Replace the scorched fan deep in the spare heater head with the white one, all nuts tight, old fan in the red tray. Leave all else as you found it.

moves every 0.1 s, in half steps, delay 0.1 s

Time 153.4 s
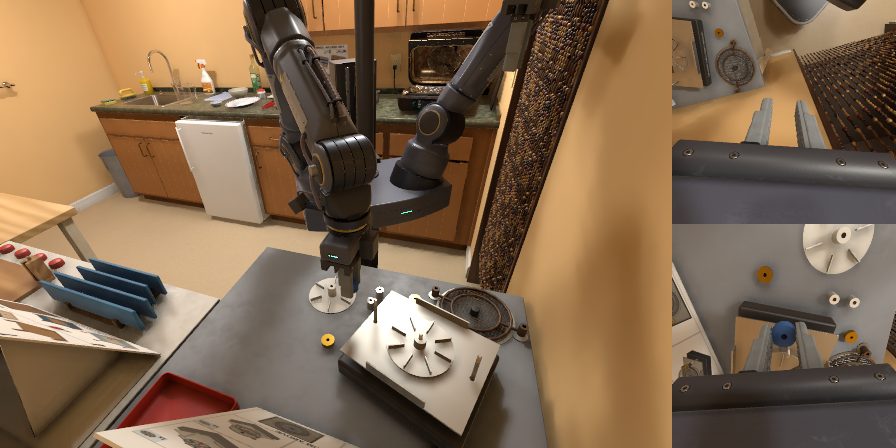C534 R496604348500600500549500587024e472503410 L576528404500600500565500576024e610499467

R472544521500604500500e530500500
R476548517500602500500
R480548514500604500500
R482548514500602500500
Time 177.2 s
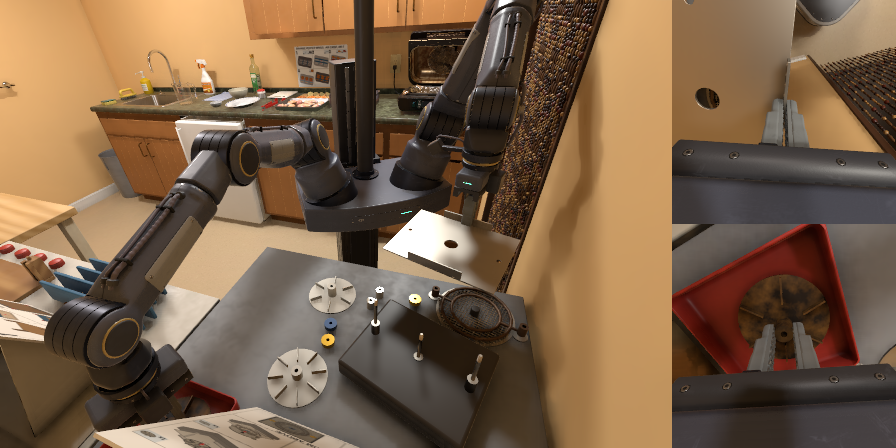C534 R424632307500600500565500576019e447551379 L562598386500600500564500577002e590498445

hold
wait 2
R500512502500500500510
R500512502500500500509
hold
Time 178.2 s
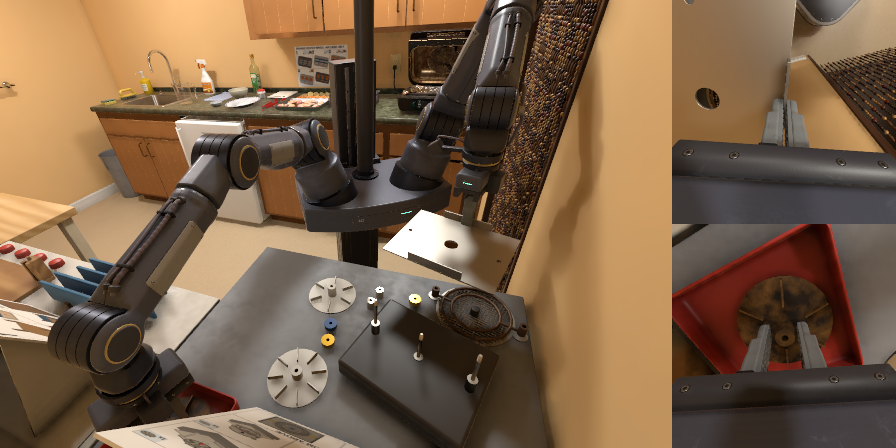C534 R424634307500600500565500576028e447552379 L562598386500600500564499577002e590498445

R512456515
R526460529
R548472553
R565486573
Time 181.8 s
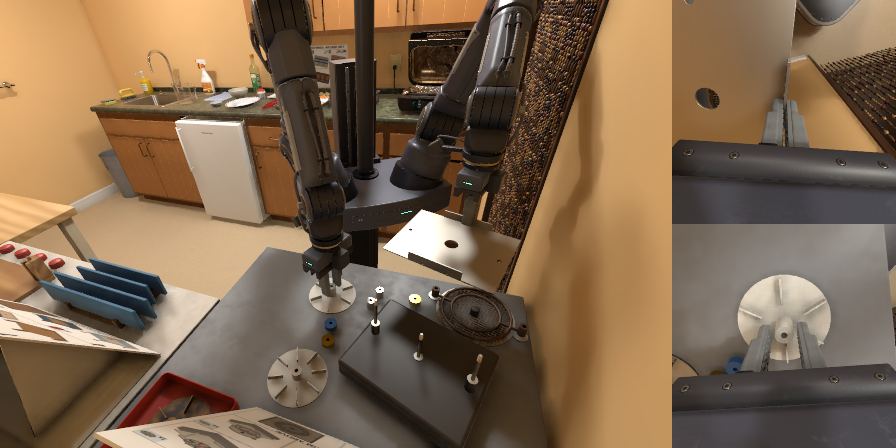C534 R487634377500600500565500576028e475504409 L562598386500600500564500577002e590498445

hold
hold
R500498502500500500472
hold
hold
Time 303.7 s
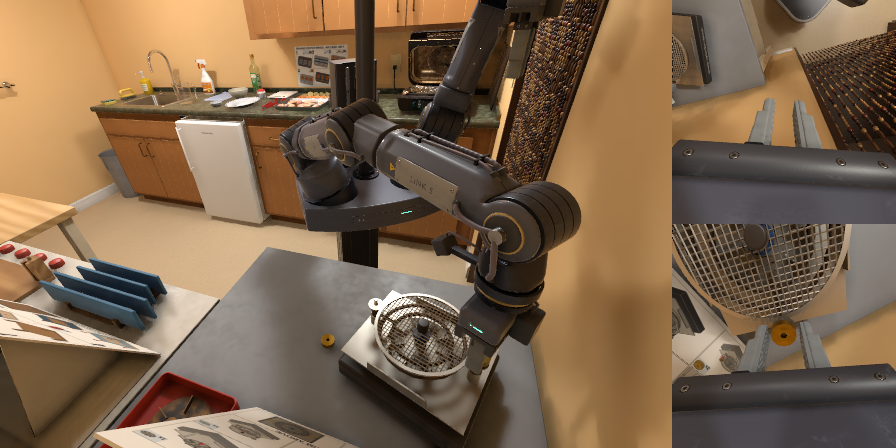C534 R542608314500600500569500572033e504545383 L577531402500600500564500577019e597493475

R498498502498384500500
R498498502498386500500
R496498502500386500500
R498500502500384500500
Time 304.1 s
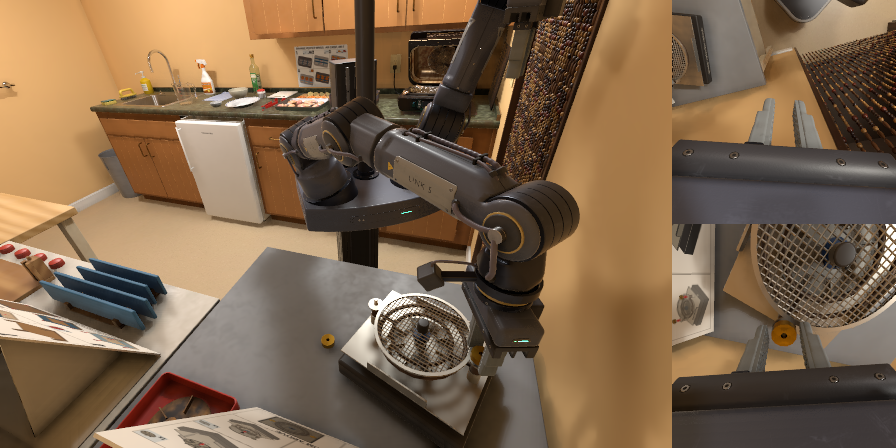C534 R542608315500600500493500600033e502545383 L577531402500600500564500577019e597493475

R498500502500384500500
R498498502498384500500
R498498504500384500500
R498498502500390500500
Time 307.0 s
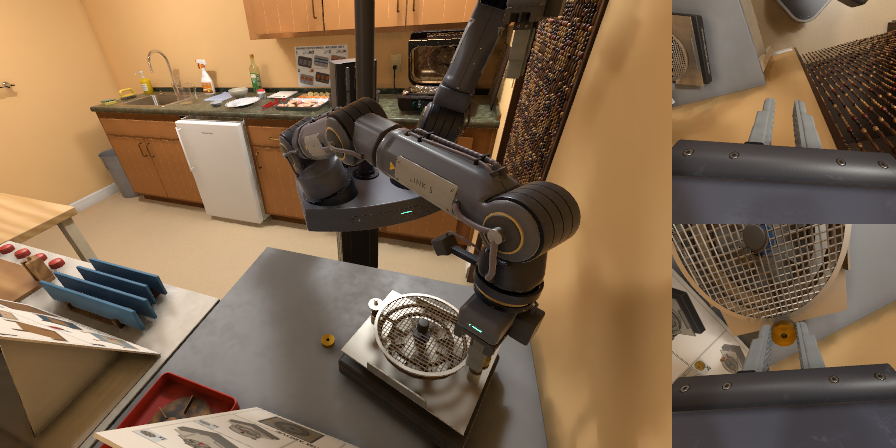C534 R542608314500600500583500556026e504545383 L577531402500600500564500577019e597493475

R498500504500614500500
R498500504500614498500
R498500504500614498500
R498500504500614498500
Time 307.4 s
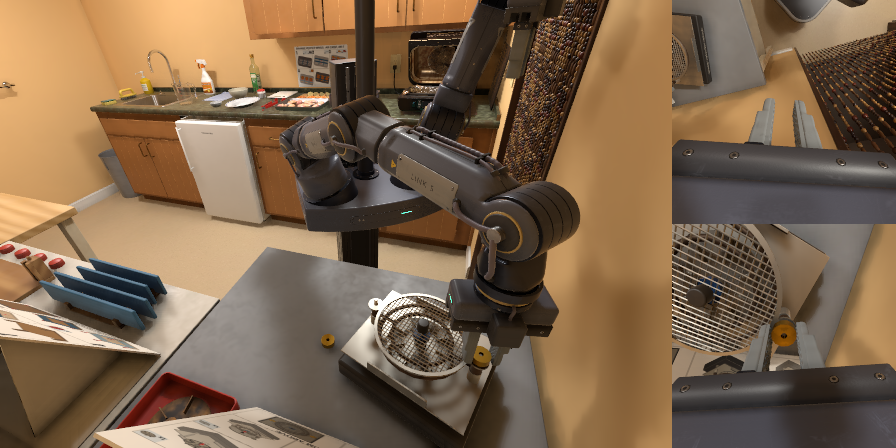C534 R542608314500600499597500476026e505544384 L577531402500600500564500577019e597493475

R498500504500616498500
R498500504500616498500
R498500504500616498500
R498500502500614498500
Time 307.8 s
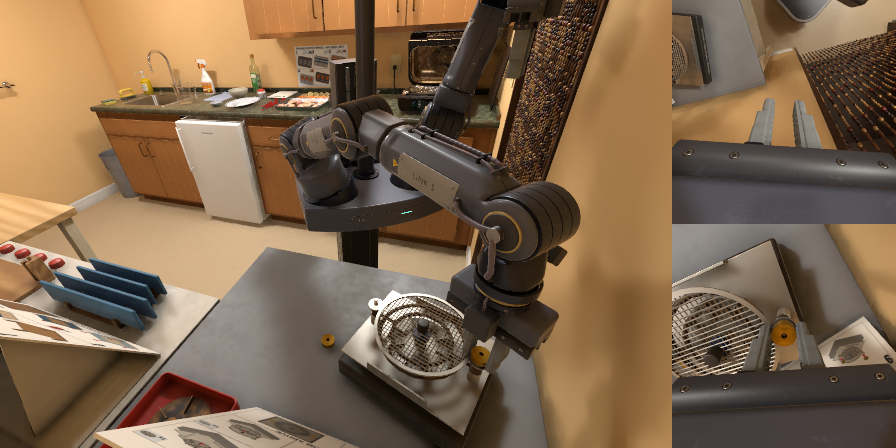C534 R542608314500600499548500412026e506544385 L577531402500600500564500577019e597493475

R498500502500616498500
R498500502500616498500
R498500502500610500500
R498500502500598500500
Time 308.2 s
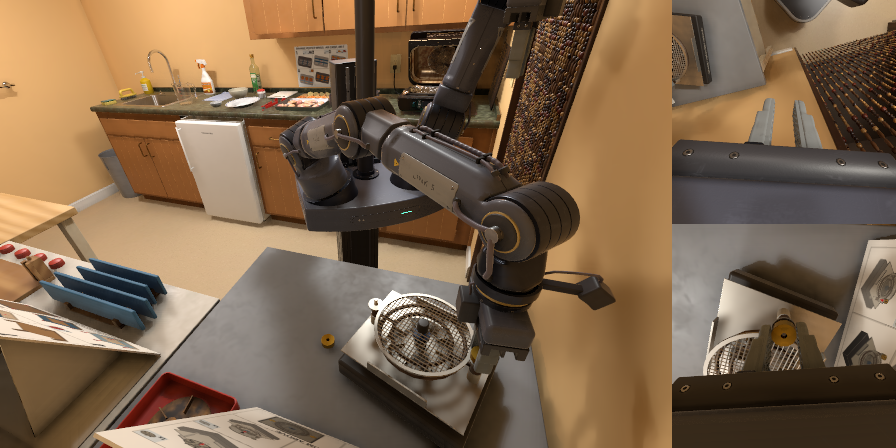C534 R542608314500600500467500405026e507544385 L577531402500600500564500577019e597493475

R498498502500562500500
R498498502500524500500
hold
hold
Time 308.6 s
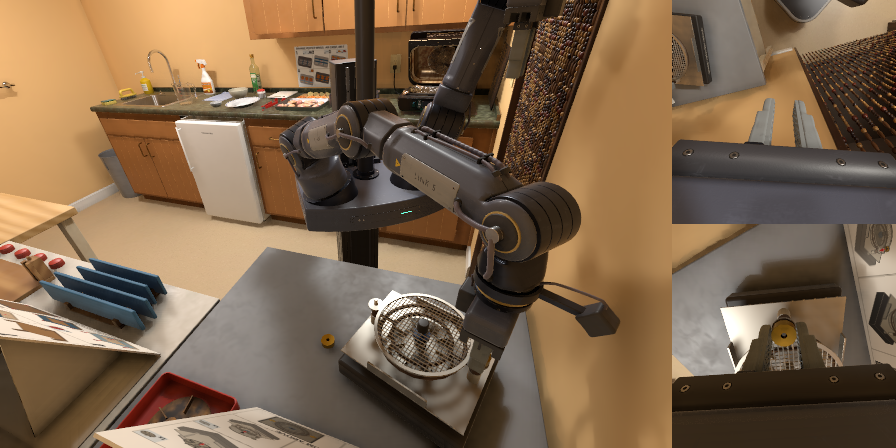C534 R542608314500600500435500424026e508544386 L577531402500600500564500577019e597493475

R498498502500500498510
R498498502500500498508
hold
hold
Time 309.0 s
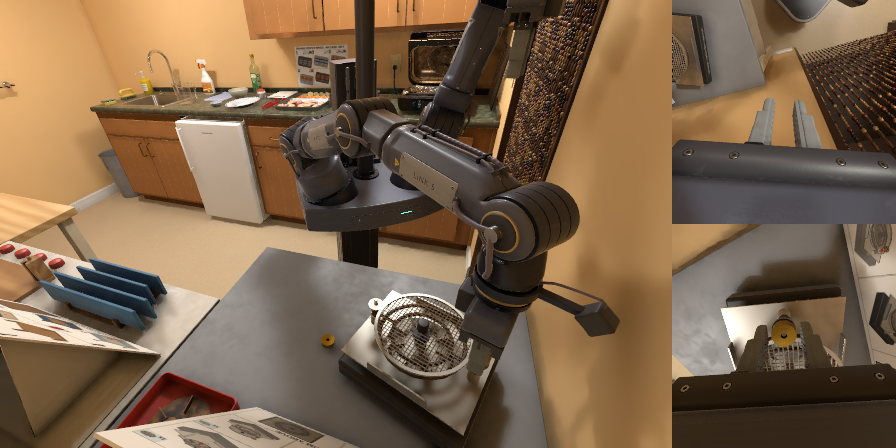C534 R542608314500600499435500424036e508544386 L577531402500600500564500577019e597493475

R498500504500494500500
R498500504500468500500
R498498502500438500500
R496498502500410500500
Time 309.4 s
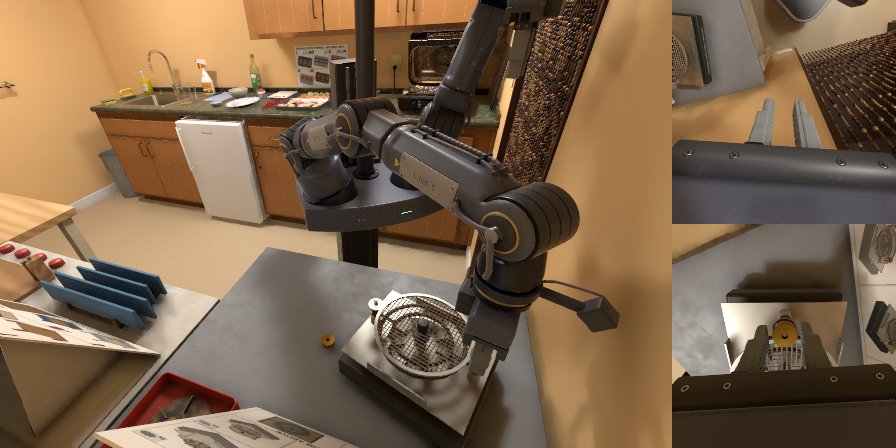C534 R542608315500600500448500415034e508544386 L577531402500600500564500577019e597493475

R498498502500394500500
R498498502500386500500
R498498502500384500500
R498498502498386500500
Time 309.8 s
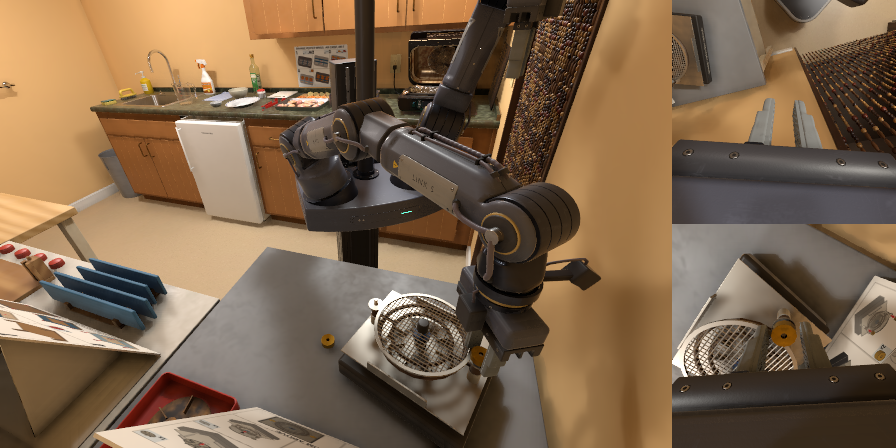C534 R542608314500600500521500402034e507545385 L577531402500600500564500577019e597493475

R498498504498386500500
R498498504500386500500
R498500502500384502500
R498500502500386502500
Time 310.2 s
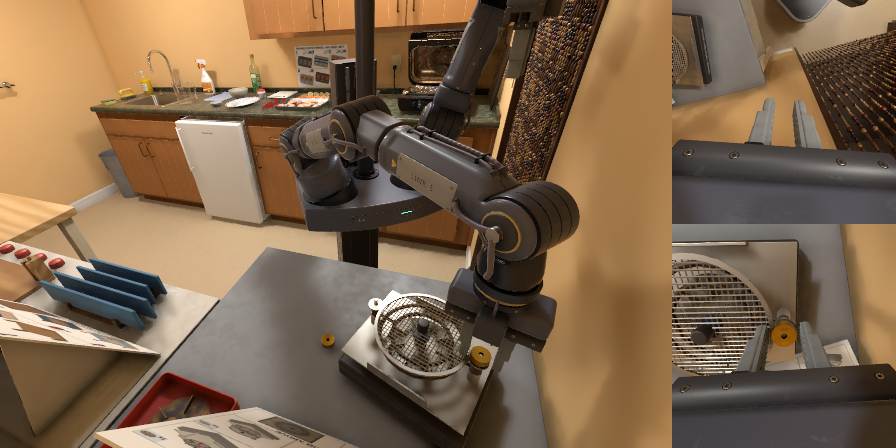C534 R542608315500600500587500450034e505544385 L577531402500600500564500577019e597493475

R498498502500386500500
R498498502500386500500
R498498502500384500500
R498498504500384500500
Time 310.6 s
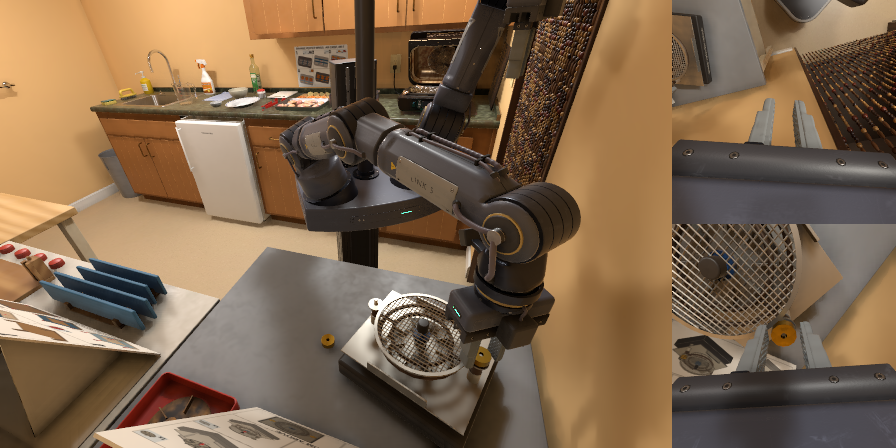C534 R542608314500600500595500531034e505545384 L577531402500600500564500577019e597493475

R498498502500386500500
R498498502498386500500e487504493
R496500502498386500500
R496498502500384500500
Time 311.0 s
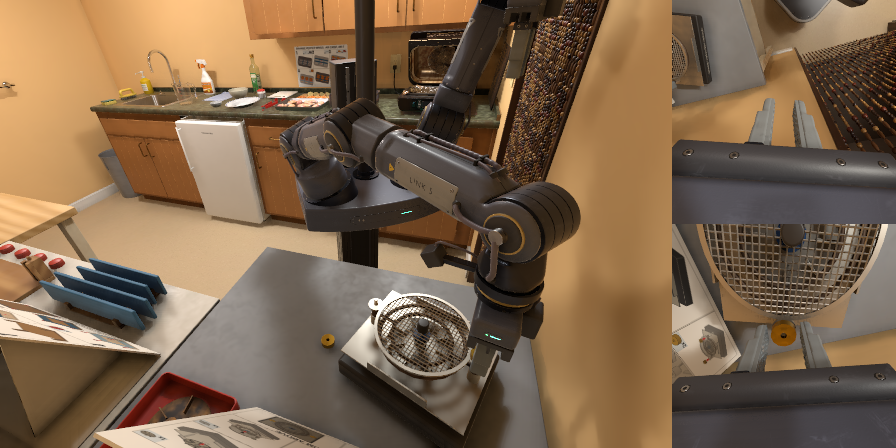C534 R542608314500600500542500591034e503545383 L577531402500600500564500577019e597493475

R498498504500384500500
R500500504500384500500
R498498502500386500500
R498500502500386500500
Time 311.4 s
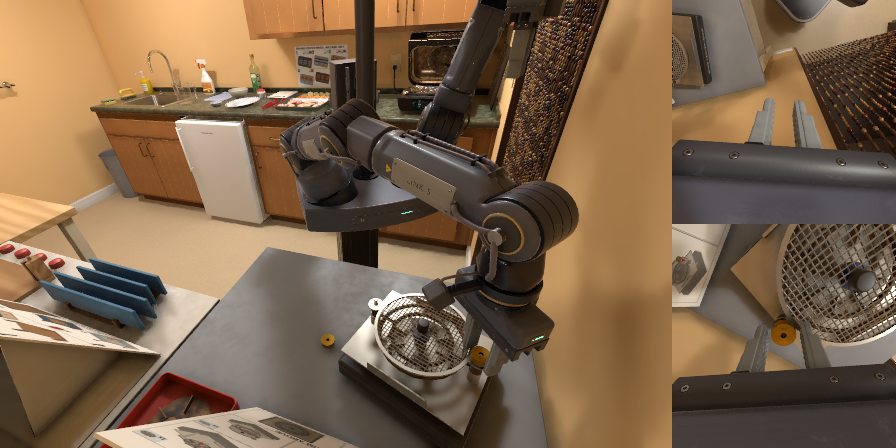C534 R542608315500600500460500592034e501545382 L577531402500600500564500577019e597493475

R498498502498386500500
R498498502498400500500
R498498502498416500500
R498500502500450500500
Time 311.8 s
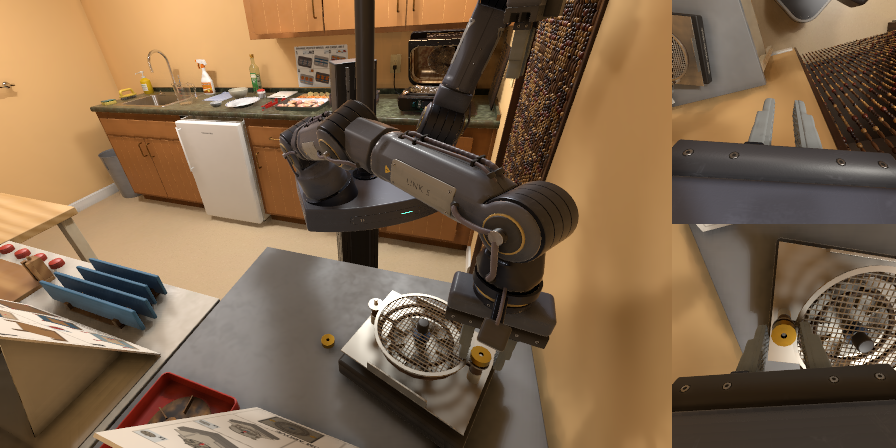C534 R541608314500600500408500540034e500546382 L577531402500600500564500577019e597493475

hold
hold
R498498504500500500466
hold
hold
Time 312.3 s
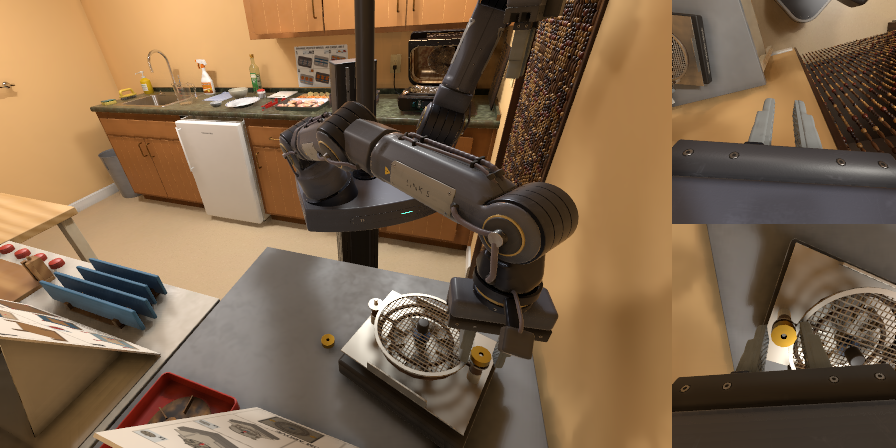C534 R542608314500600500403500525034e500546382 L577531402500600500564500577019e597493475

hold
R498498502500506500500
R498498502500524500500
R498498502500548500500
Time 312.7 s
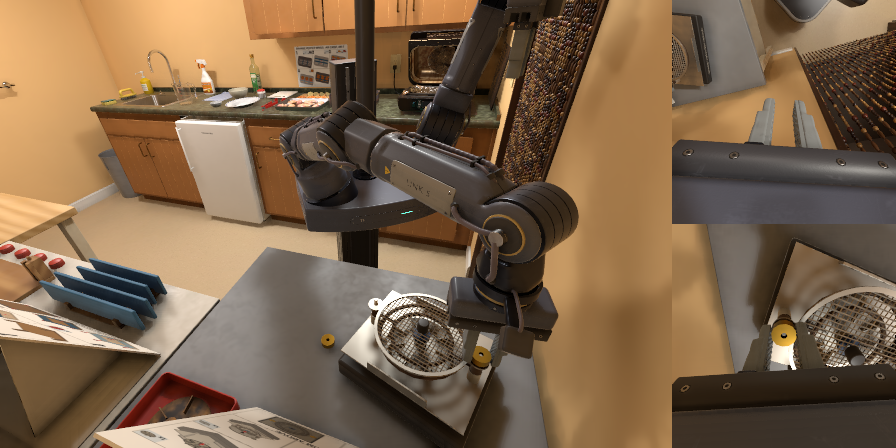C534 R542608315500600500404500527025e500546382 L577531402500600500564500577019e597493475

R498498502500580500500
R498498502500602500500
R498498502500612500500
R498498502500616500500
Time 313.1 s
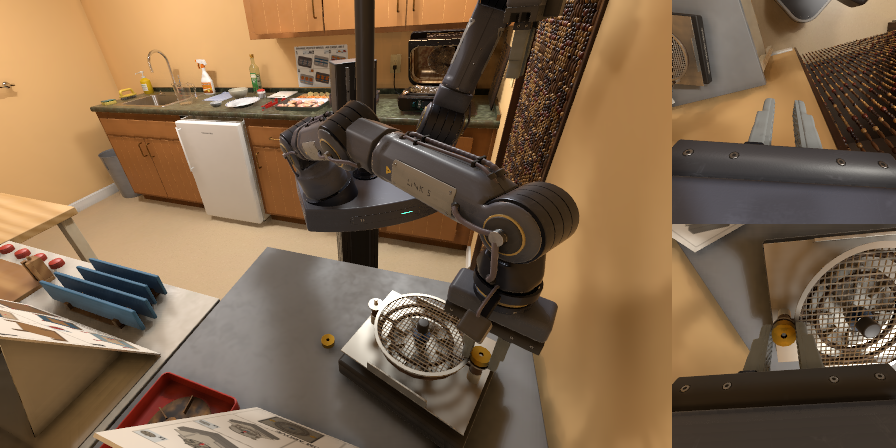C534 R542608315500600500429500571024e501546382 L577531402500600500564500577019e597493475

R498498502500618500500
R498498502500616500500
R498498502500614500500
R498498502500616500500
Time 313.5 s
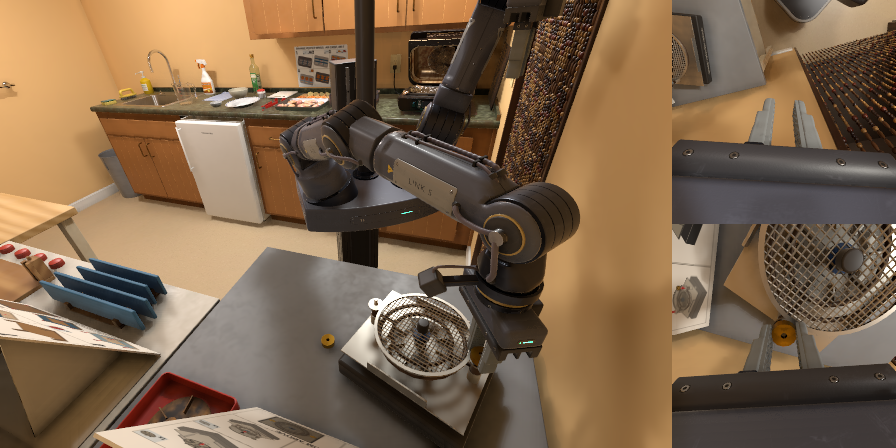C534 R542608314500600500505500600024e502546382 L577531402500600500564500577019e597493475

R498498504500614500500
R498498504500616498500
R498498504500616498500
R498498504500616500500
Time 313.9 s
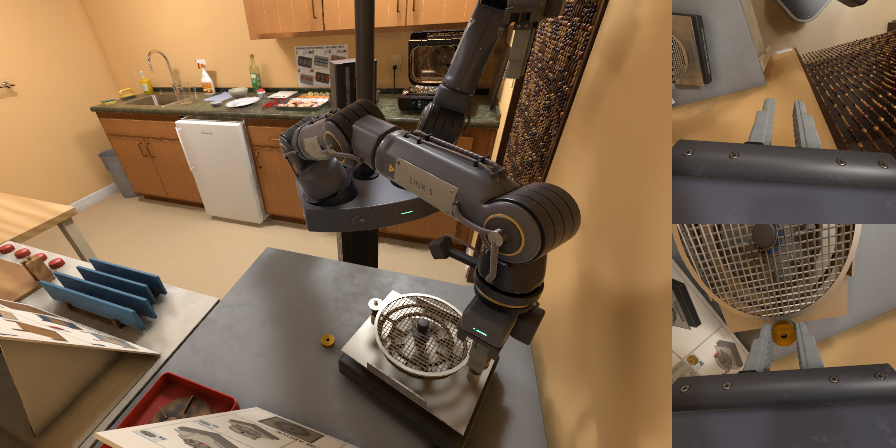C534 R542608314500600500577500564024e503545383 L577531402500600500564500577019e597493475

R498498504500614500500
R498498504500616500500
R498498504500616500500
R498498504500614498500
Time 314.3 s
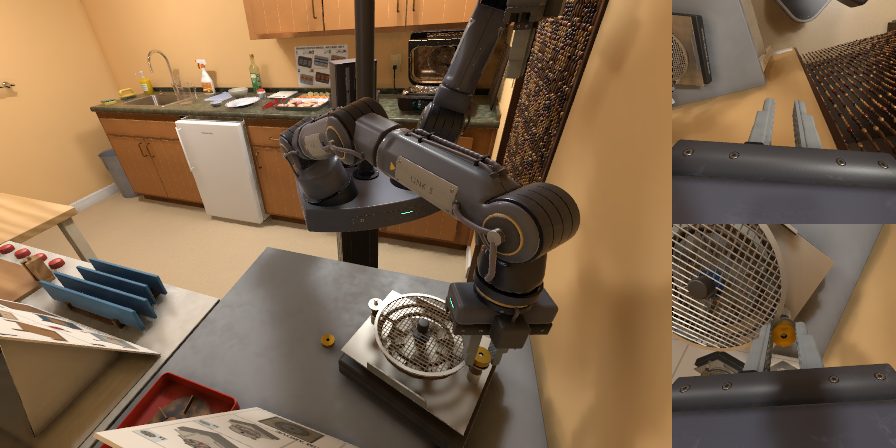C534 R542608314500600500599500484024e504545384 L577531402500600500564500577019e597493475

R498498504500616498500
R498498504500616498500
R498498504500616498500
R498498504500612498500
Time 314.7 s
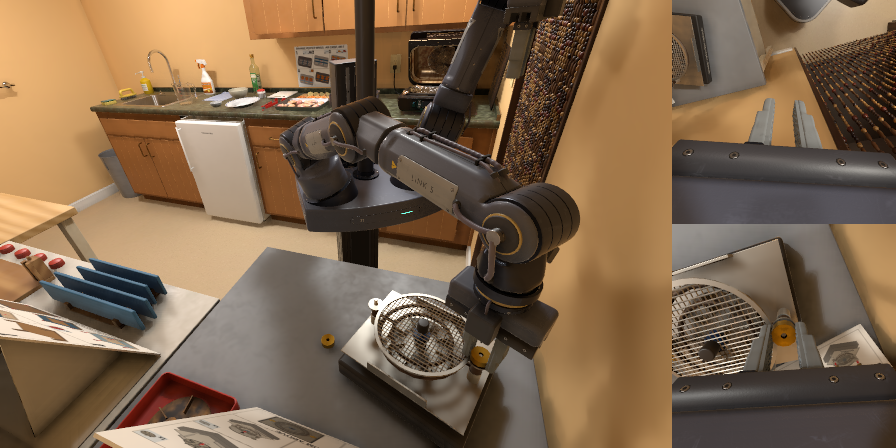C534 R541608314500600500556500417024e505544384 L577531402500600500564500577019e597493475

R498498504500594500500
R498498504500570500500
R498498502500540500500
hold
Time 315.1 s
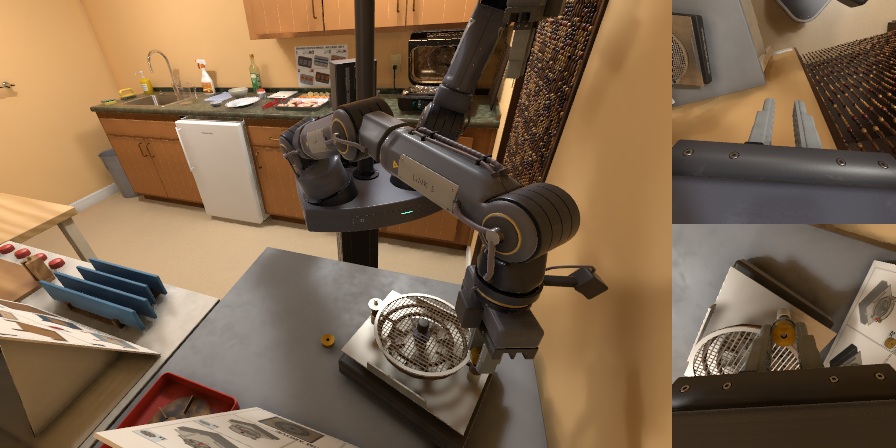C534 R542608314500600500492500400024e506544385 L577531402500600500564500577019e597493475

hold
hold
R498498502500502500514
hold
hold
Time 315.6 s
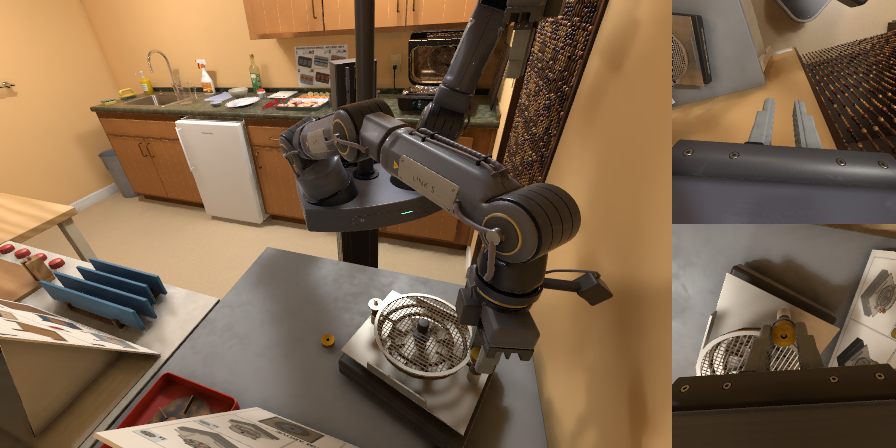C534 R542608314500600500486500401024e507545385 L577531402500600500564500577019e597493475

hold
hold
hold
R496486504
R491466507500498498500
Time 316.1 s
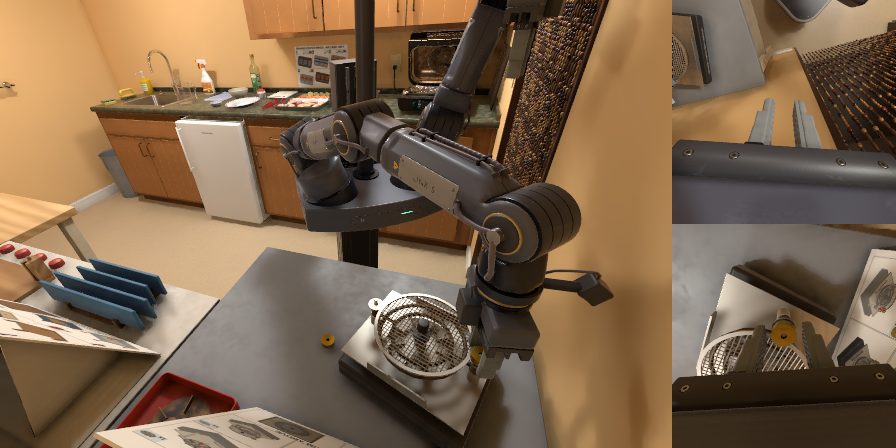C534 R542608314500600500485500401038e507545385 L577531402500600500564500577019e597493475

R474456515500490498500
R447466530500478500500
R426480541500470500500
R413490548500466500500
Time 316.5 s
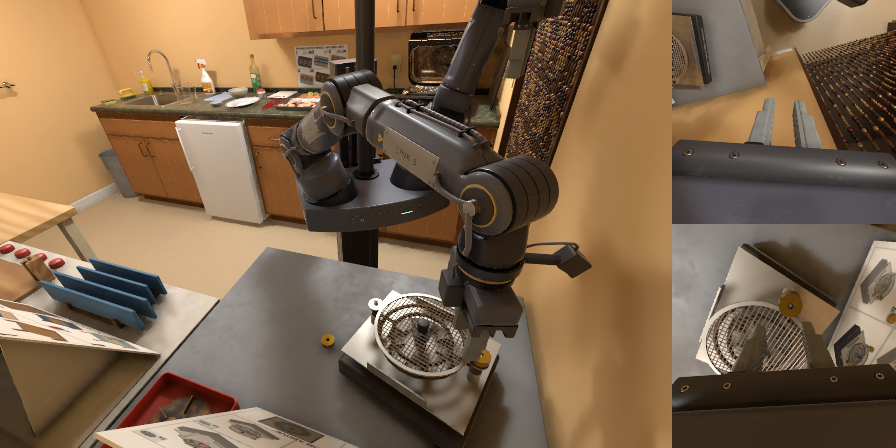C534 R534601318500600500496500400038e502534388 L577531402500600500564500577019e597493475

R401494552500462500500
R400498554500462500500
R400500554500462502500
R402500556500462502500
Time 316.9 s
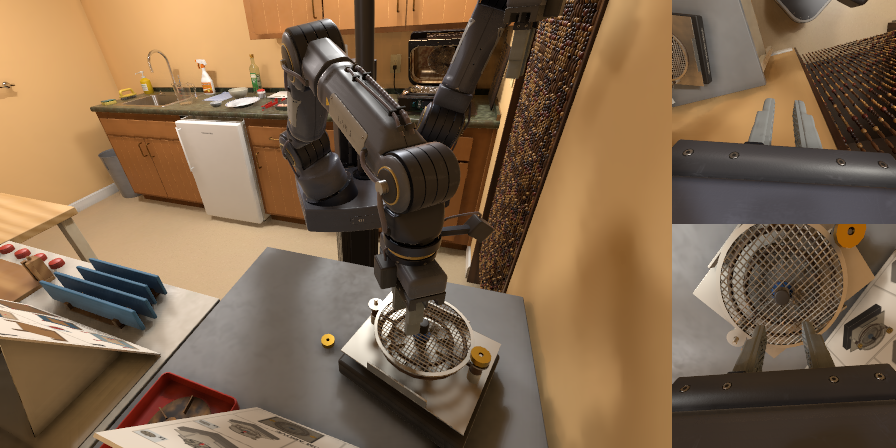C534 R514600329501600499523499403038e487516396 L577531402500600500564500577019e597493475

R404504554500460500500
R405522551502460500500
R419546546502462502500
R434572536500462502500
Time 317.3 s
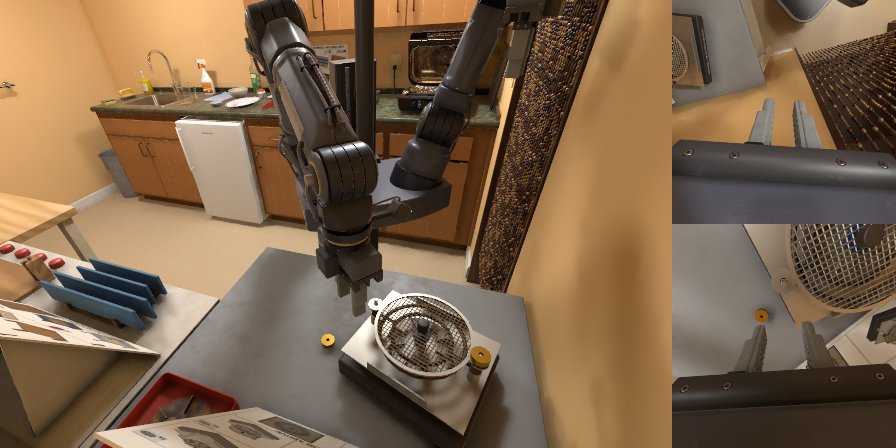C534 R495604339501600500550499413038e473507404 L577531402500600500564500577019e597493475

R451584528500462500500
R466578520500460500500e475524473
R479560512500464500500
R491532507500476500500
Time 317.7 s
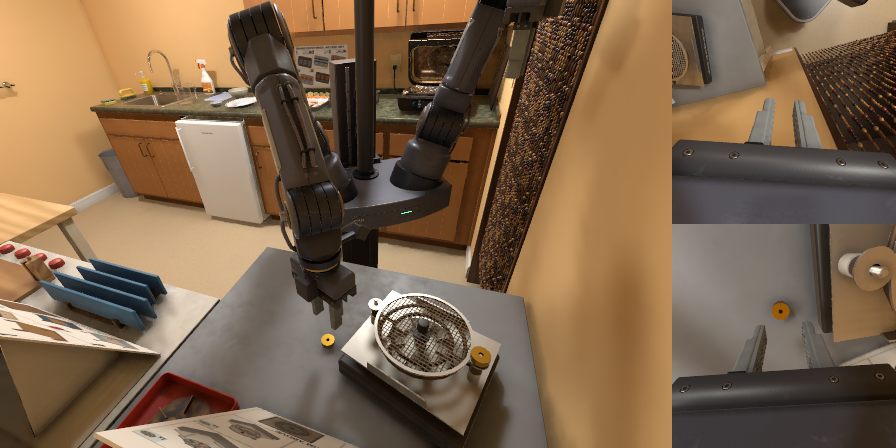C534 R485620344500600500572499431038e466510402 L577531402500600500564500577019e597493475

hold
R500498502
hold
R500502500
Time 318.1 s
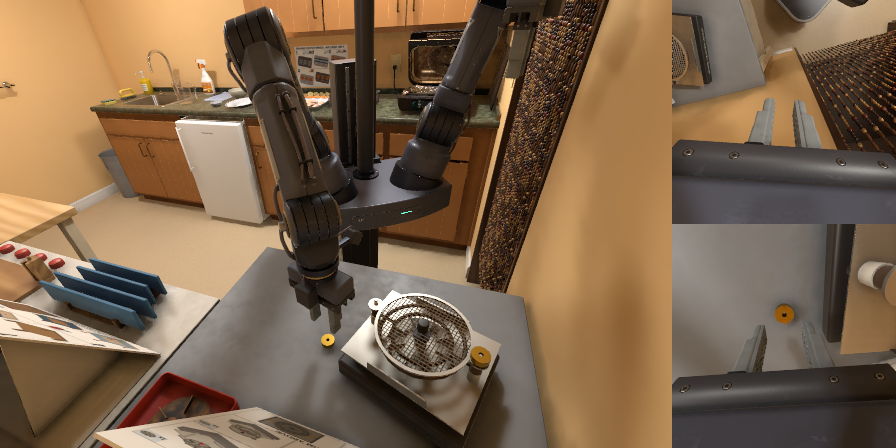C534 R485623345500600500577500436038e465511400 L577531402501600500564500577019e597493475

R500520500
R500540502
R500556502
R500558502
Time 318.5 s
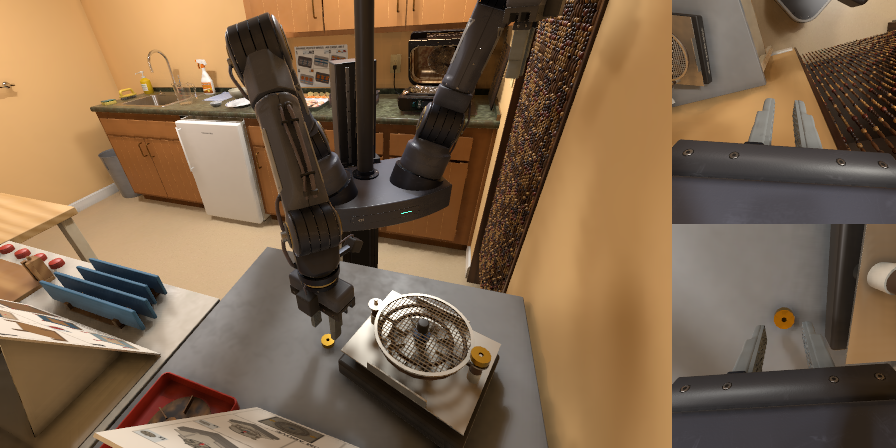C534 R485629345500600500577500436038e465513397 L577531402501600500564500577019e597493475

R500548502
R500530502
R498514502
hold
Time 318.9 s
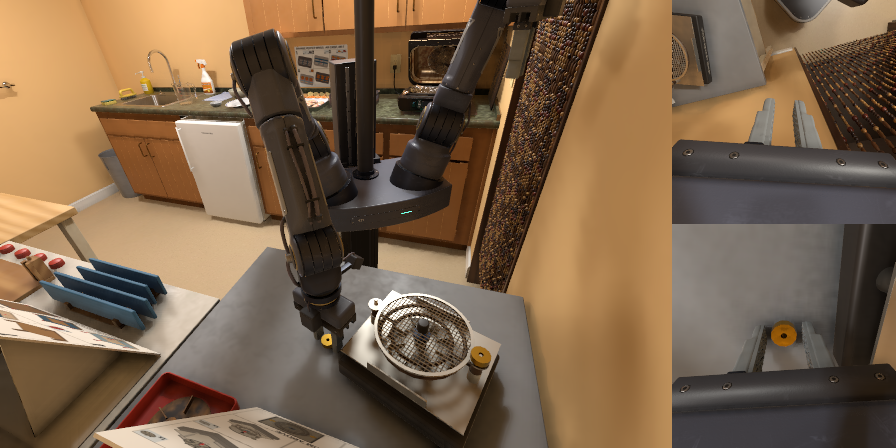C534 R485638345500600500577500436038e467519392 L577531402501600500564500577019e597493475

hold
R500498502500500500462
hold
hold
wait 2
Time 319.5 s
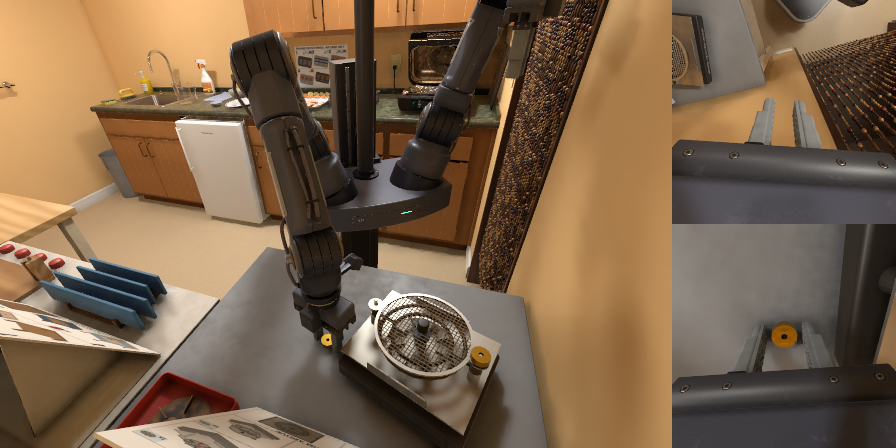C534 R485638345500600500577500436034e467519392 L577531402501600500564500577019e597493475

hold
hold
hold
R500476500
R500452500500498500500
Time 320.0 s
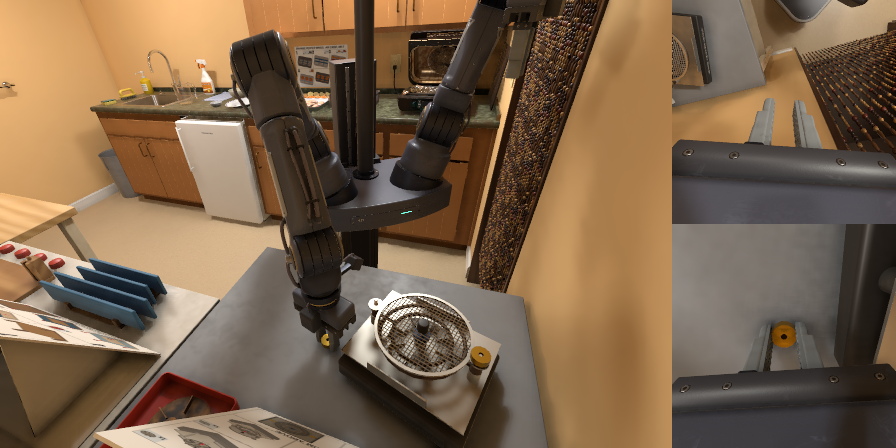C534 R485638345500600500577500436024e467519392 L577531402501600500564500577019e597493475

R502434502498484500500
R502428504500466500500
R504438502500438502500
R504450500500416502500
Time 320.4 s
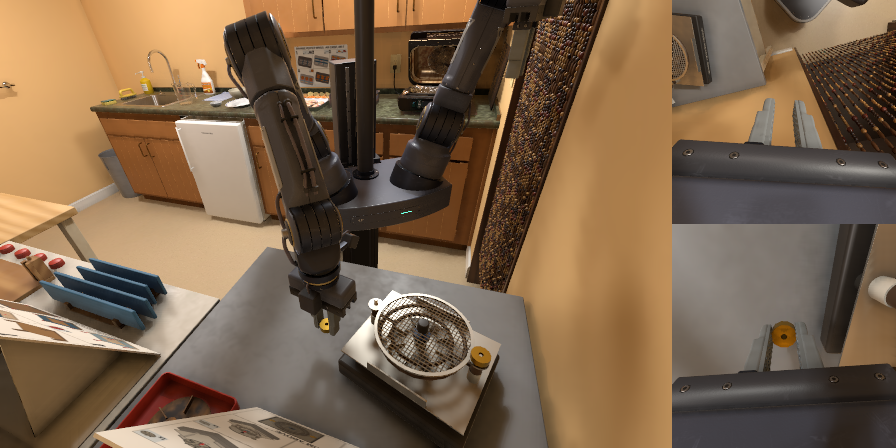C534 R485624345500600500587499450024e465513398 L577531402501600500564500577019e597493475

R508460501500406500500
R508460501500404500500
R510460503500402500500
R512460503500402500500
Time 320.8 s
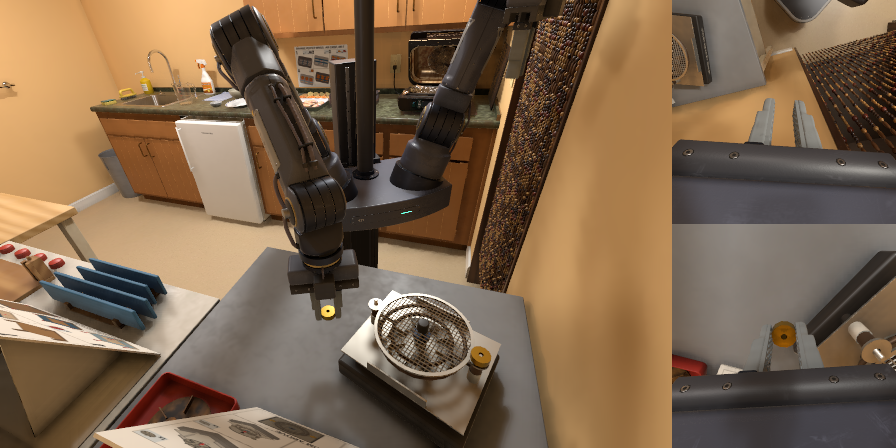C534 R487616344500600500599500516024e459511401 L577531402501600500564500577019e597493475

R514462500500404500500
R516462500500402500500
R516462500500402502500
R516464500500402502500e482506498
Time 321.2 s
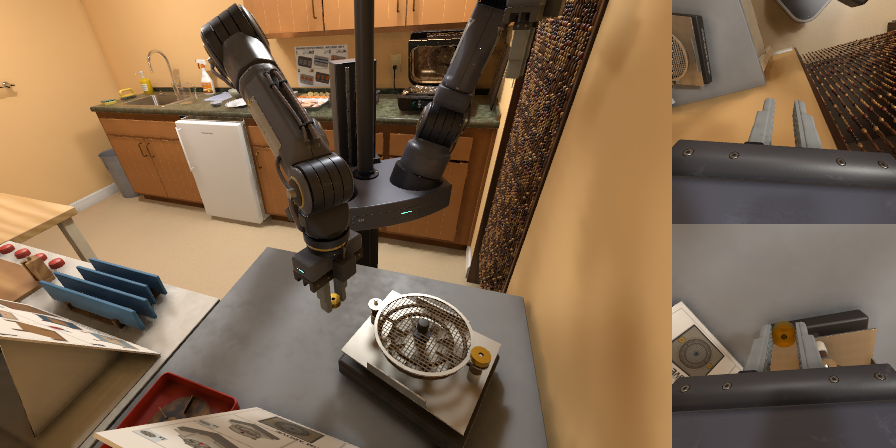C534 R490608344500600500565500576024e455510403 L577531402501600500564500577019e597493475

R522466501500402500500
R526472501500404500500
R532476500500402500500
R534482500500404500500
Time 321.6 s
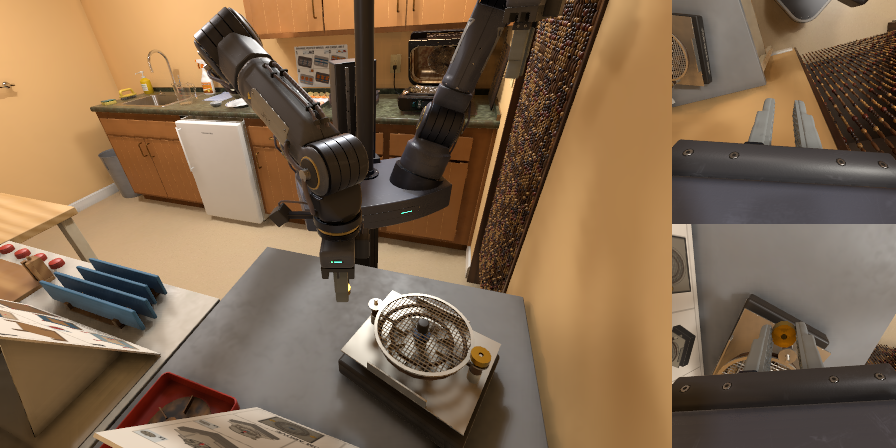C534 R495601344500600500500500600024e452512403 L576531402501600500564500577019e597493475

R538488498500402500500
R538494498498404500500
R538500500498404500500
R536506500500408500500
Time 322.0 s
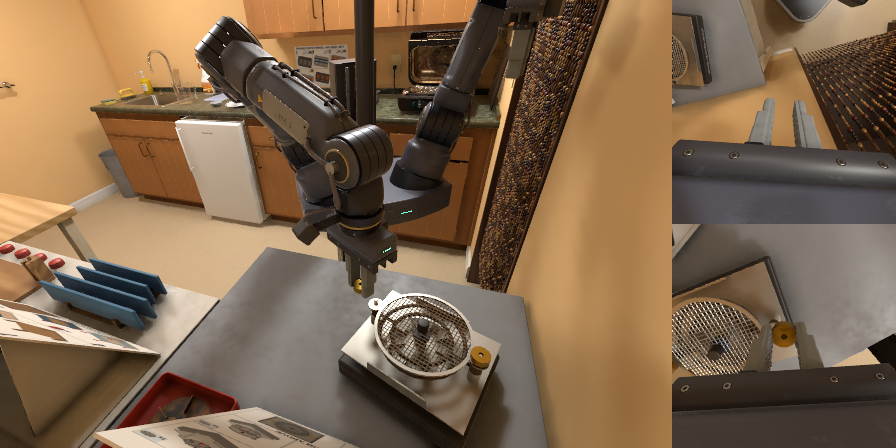C534 R502599343500600500434500575024e453515399 L577531402501600500564500577019e597493475

R528518501500430500500
R518526502500454500500
R508518501500478498500
hold
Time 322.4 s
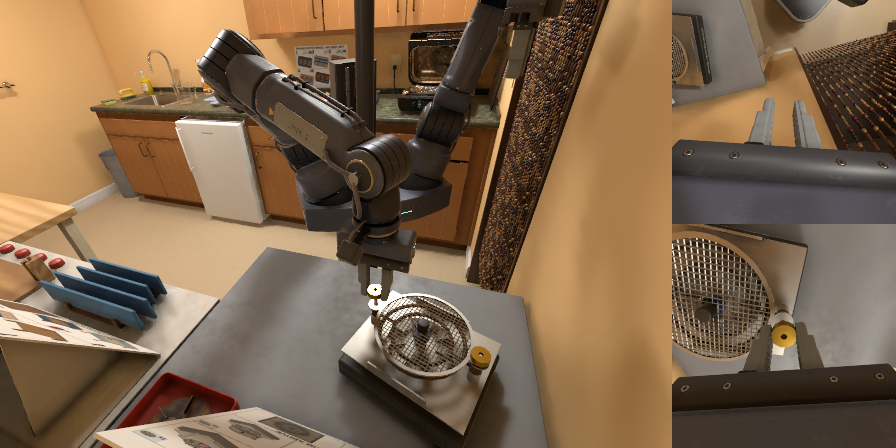C534 R508604343500600500408500540024e454519395 L577531402501600500564500577019e597493475

hold
hold
R500506502
R500514502
R498518502
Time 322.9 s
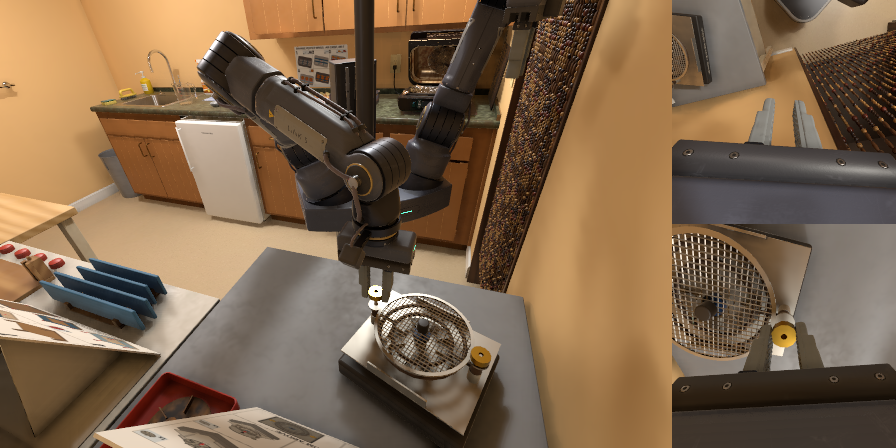C534 R508604343501600500408501538024e454520394 L577531402501600500564500577019e597493475

R498516502
hold
R500502502
hold
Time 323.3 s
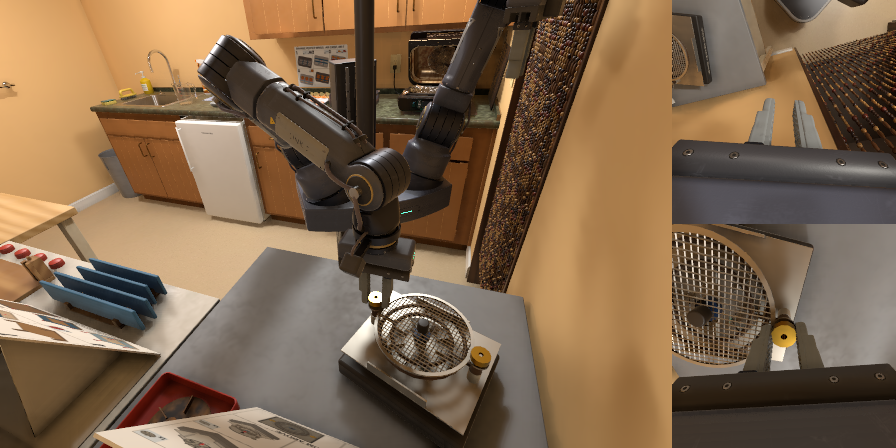C534 R508607343500600500408500538024e454521393 L577531402501600500564500577019e597493475

hold
R500500502500540500500
R498500502500582500500e513492505
R498500502500608500500
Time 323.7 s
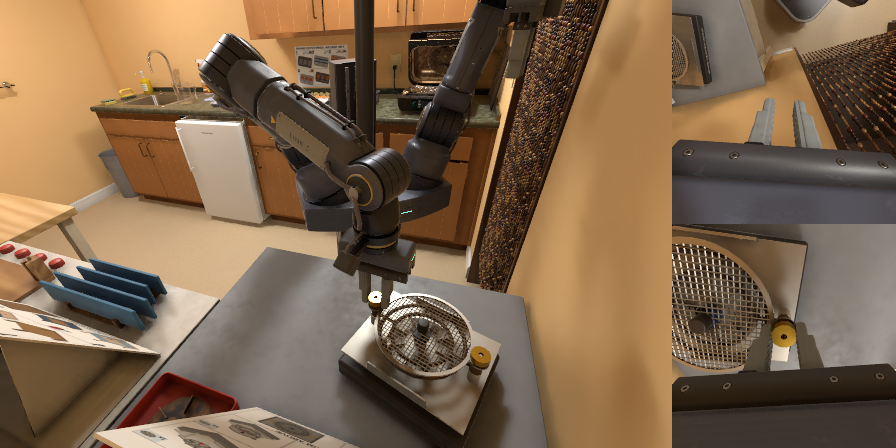C534 R508607343500600500416500555024e455520393 L577531402501600500564500577019e597493475

R498500502500612500500
R498500502500612500500
R498500502500614500500
R498500502500618500500
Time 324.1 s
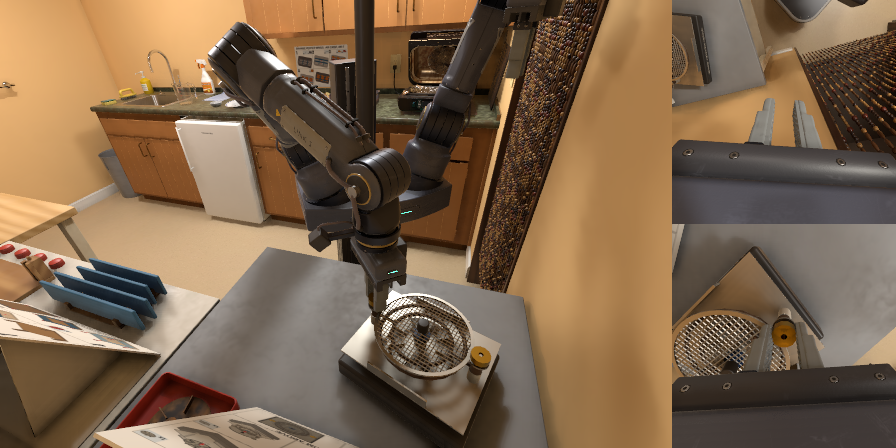C534 R508607343500600500482500598024e459517395 L577531402501600500564500577019e597493475

R498500502500614500500
R498500502500616500500
R498500502500616500500
R498500502500614500500e519490506
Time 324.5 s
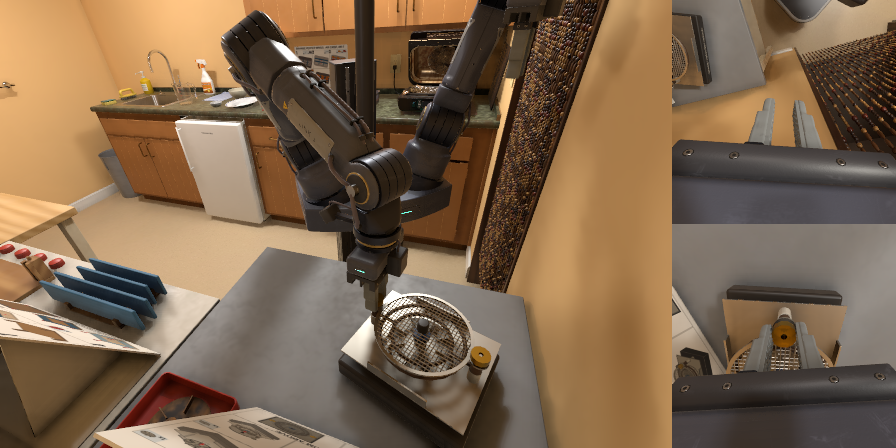C534 R508608343500600500561500579024e464513398 L577531402501600500564500577019e597493475

R498500502500614498500
R498500502500614498500
R498500502500614500500
R498500504500616500500
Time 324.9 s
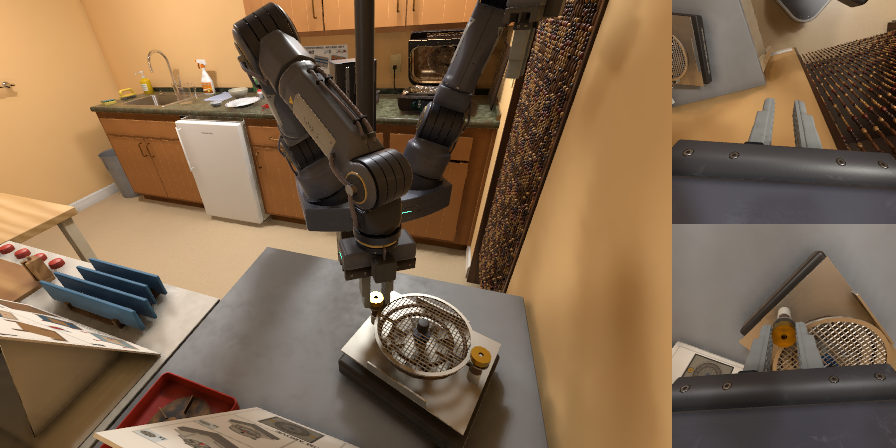C534 R508608343500600500600500508024e469511400 L577531402501600500564500577019e597493475

R498500504500616498500
R498500504500616498500
R498500504500614498500
R498500504500614500500
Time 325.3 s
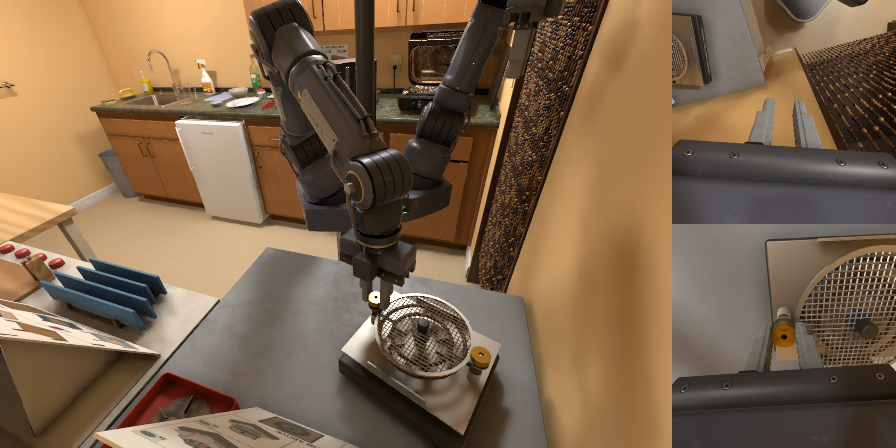C534 R508608343500600500573500431024e475509402 L577531402501600500564500577019e597493475

R498500504500614500500
R498500504500614500500
R498500504500616500500
R498500504500610498500
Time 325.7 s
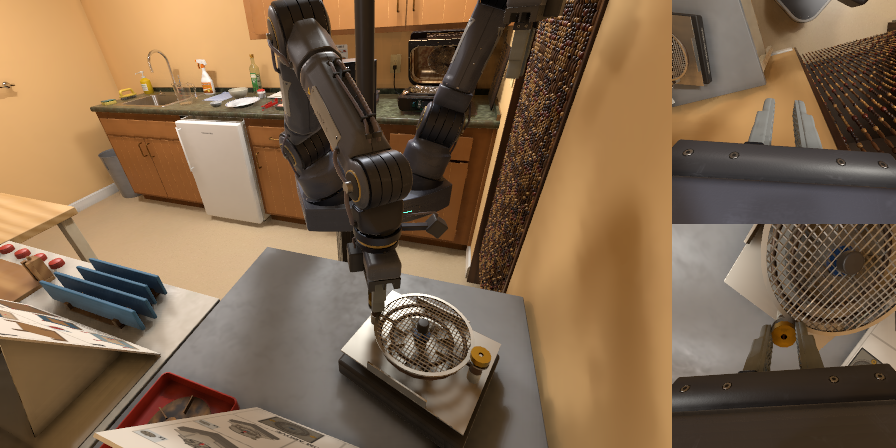C534 R508608343500600500499500400024e482507404 L577531402501600500564500577019e597493475

R498500504500600500500e525500507
R498500504500562500500
R498500504500524500500
hold
